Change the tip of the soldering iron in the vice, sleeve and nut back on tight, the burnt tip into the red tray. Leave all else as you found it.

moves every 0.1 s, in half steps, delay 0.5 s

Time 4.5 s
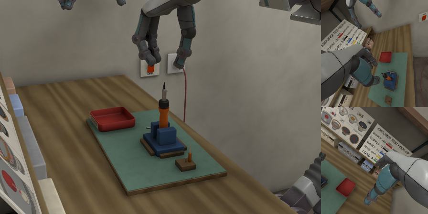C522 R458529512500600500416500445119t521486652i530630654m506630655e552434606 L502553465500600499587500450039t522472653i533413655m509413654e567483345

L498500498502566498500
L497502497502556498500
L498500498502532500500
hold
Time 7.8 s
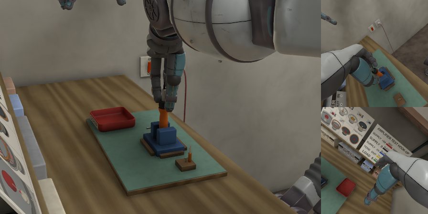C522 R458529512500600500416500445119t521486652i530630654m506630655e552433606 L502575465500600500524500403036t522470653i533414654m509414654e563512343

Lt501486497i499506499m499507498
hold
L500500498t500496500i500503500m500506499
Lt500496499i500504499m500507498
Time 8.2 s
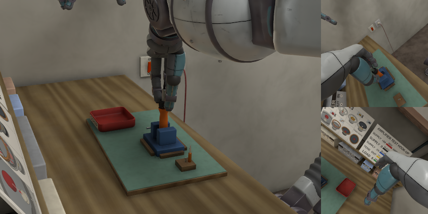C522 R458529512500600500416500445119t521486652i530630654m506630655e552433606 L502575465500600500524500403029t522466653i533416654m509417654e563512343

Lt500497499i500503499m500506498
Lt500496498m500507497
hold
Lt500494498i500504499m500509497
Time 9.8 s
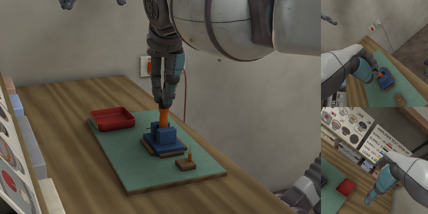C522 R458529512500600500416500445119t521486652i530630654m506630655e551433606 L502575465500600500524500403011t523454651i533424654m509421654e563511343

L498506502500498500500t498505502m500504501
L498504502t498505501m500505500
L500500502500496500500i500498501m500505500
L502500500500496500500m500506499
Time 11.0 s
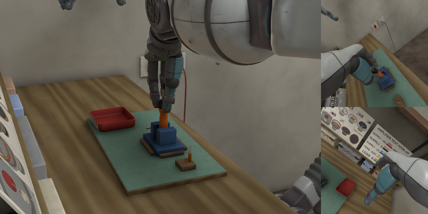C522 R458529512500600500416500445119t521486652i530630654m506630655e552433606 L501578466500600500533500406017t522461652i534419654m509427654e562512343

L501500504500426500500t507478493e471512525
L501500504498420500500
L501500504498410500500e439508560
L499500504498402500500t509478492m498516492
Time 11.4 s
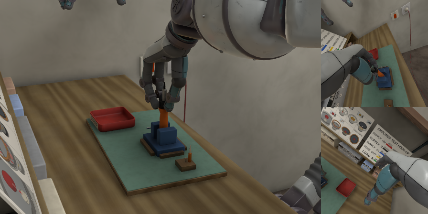C522 R458529512500600500416499445119t521486652i530630654m506630655e552433606 L501578466501600500570499428012t519457651i533424653m508426654e564508342

L499500504498398500500e420510593
L499500504498408498500
L499498504496446499500m500512495
hold
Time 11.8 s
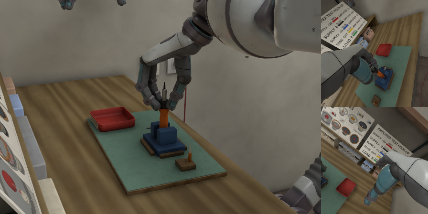C522 R458529512500600500416500445119t521486652i530630654m506630655e552433606 L502578466501600501597500476012t518457652i533425653m510425655e559512346

L498500500498498500500
hold
hold
L497500503500498500500t503485495i499505498m499509496
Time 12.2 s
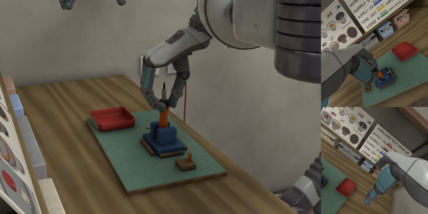C522 R458529512500600500416500445119t521486652i530630654m506630655e552433605 L502577466500600501591499542012t521458652i533424653m508427654e544515362

Lt501497499i500501500m500502499
L496500501502504500500t500501500i500499500m500499500
L498500500502518500500
L498500500500554500500t501500500i500499500m500499500e537482451
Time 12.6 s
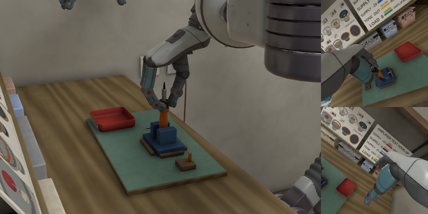C522 R458529512500600500416500445119t521486652i530630654m506630655e552433606 L502577466500600500589500545012t521457652i533424653m509427654e542515365

L500500500500588500500t501500500i500498500m500498500
L500498498502600500500t501503500i500496500m500495500e577484412
L501500496502600500500t501506500i500494501m501491500
L500500498502590500500m501490500e561488440
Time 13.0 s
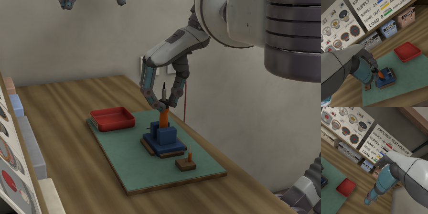C522 R458529512500600500416500445119t521486652i530630654m506630655e552433606 L502577466500600500590500543015t521460652i533423653m508427654e542515365

L500500498504578499500t500504501m501495500e545474460
L498498498504572499500m500499500e530458477
L500500498504568499500i500501500
L498498498504564499500
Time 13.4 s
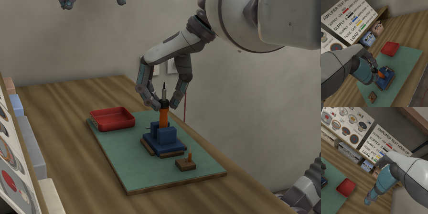C522 R458529512500600499416499445119t521486652i530630654m506630655e552433606 L502577466500600498598499482020t521462652i533420653m508423654e553512352

L498500498502562500500
L496498499502562500500
L496500501502564498500e487580507
L498500500502568498500e479608517
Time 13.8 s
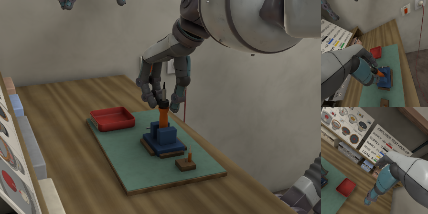C522 R458529512500600499416499445119t521486652i530630654m506630655e552433606 L502577466500600498572499431031t521467653i533416654m509416654e562505343

L500502500500572498500
L498502500500582498500
L498500502500592498500t500499500i500499501e444536561
L498500502500568498500t500495500i500502501m500504501
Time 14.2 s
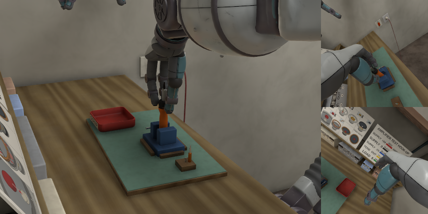C522 R458529512500600500416500445119t521486652i530630654m506630655e552433606 L501577466499600499533500406030t521467653i533417654m509416654e563506343

Lt500495500i500504500m500504500
L502500500498500498500t500495500i500506500m500505500
L504500499498488498500t500495500i500506500m500506500
L502500500500462498500t500496500i500505500m500505500
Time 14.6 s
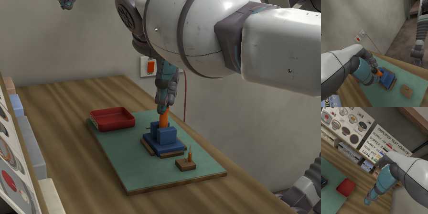C522 R458529512500600500416500445119t521486652i530630654m506630655e552433606 L501577465499600501477500403030t521467653i533417654m509416654e557524348

L500500500500428500500t500496500i500506500m500501500e543474452
L502500498500414500500t500498499i500502499m500502499
L502498498500420502500t500494498i499503498m500504498e544450456
L502500500502428502500t501489497i499506498m500507497
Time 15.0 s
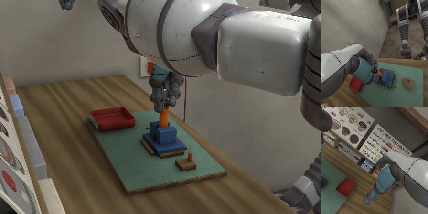C522 R458529512500600500416500445119t521486652i530630654m506630655e551433606 L501577466500600500459500409020t522462653i533422655m509421655e552526354

L502500500502432502500t502488497i499507498m499508497
L502498500502434502500e519476484
L502498500500434500500
L502500500500434500500
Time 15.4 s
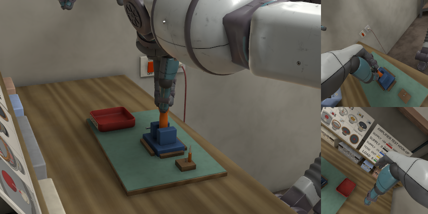C522 R458529512500600499416500445119t521486652i530630654m506630655e552434606 L501578466501600499508499400015t521459653i534424655m509423655e558521347

L502500500500432502500
L502500500500428502500
L500500500498424500500
L500500500498414500500e449512548
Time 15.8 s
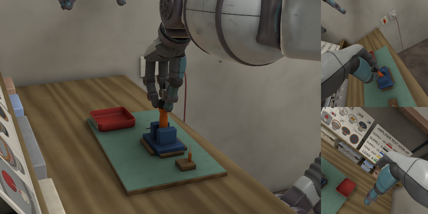C522 R458529512500600500416500445119t521486652i530630654m506630655e551433606 L501578466501600500555499416013t521458653i534425655m509425654e564512342

L500500502498404500500
L500500502498398500500e422510586
L500500500496396501500t501491497m500505498
L500498500496426501500t500496499i499503499m500502499e441500578
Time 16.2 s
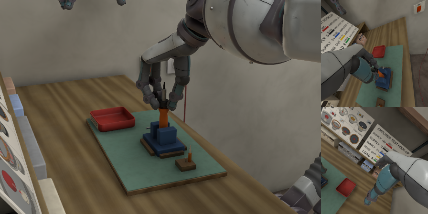C522 R458529512500600500416500445119t521486652i530630654m506630655e551433606 L502578466501600501589500455013t522457653i534425655m508424655e562514343

L500500500496468499500t500499500i500499500m500499500e470478541
L502500498496498499500t501500500
L502500498498514500500t501500500i500498500m500499500
L500500498498546500500m500499500e530484459
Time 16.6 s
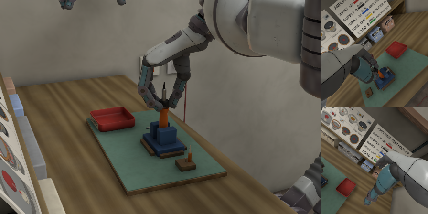C522 R458529512500600500416500445119t521486652i530630654m506630655e552433606 L502577466500600502597499524013t522458653i534425655m508425654e550518355

L500500498500584498500t499502500i500498500m500498500e560478426
L501500496500600500500t499507500i500495500m500494500
L501500496502600502500t498509499i500494500m500494500e577490418
L502500498504594499500t499506500i500496500
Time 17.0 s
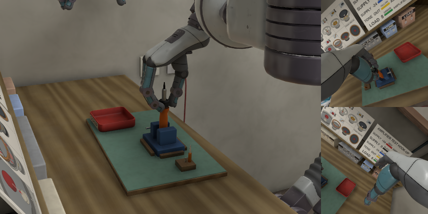C522 R458529512500600500416500445119t521486652i530630654m506630655e552433606 L502577466500600500590500544016t522460654i534423655m509424655e542516365

L500498498504584499500t499502500
L498498498504576499500e536484468
L498498498504572499500t500499500
L498498498502568500500
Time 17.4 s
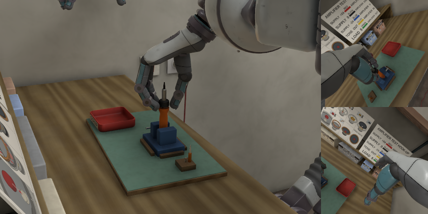C522 R458529512500600499416499445119t521486652i530630654m506630655e552433606 L502578466500600498599499487024t522464654i534419655m509420655e552513353

L498500498502564502500
L496500499504562499500
L496500499502566500500e490574508
L496500501502570500500e480620523
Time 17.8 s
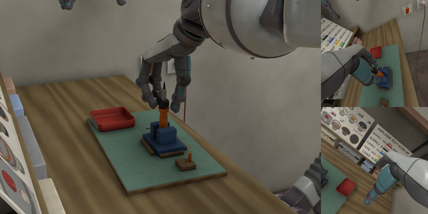C522 R458529512500600499416500445119t521486652i530630654m506630655e552433606 L502577466500600499573499432031t521468653i534417655m509417655e562509343

L498502500502572498500e471630539
L498502500500582498500
L498500502498592500500
L499498504500570498500
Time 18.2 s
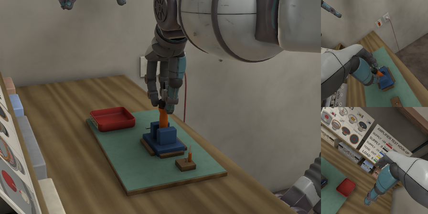C522 R458529512500600500416499445119t521486652i530630654m506630655e552433606 L501577466500600499534499406030t521467653i534417655m509417655e563510342

L499500504500532498500
L500500500
hold
hold
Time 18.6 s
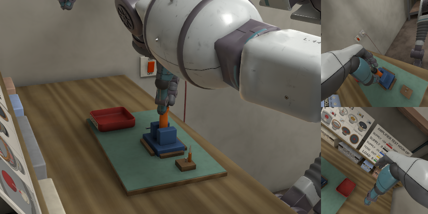C522 R458529512500600500416500445119t521486652i530630654m506630655e551433606 L501578465499600500477500403030t521467653i534417655m509417655e557532349

hold
hold
hold
hold
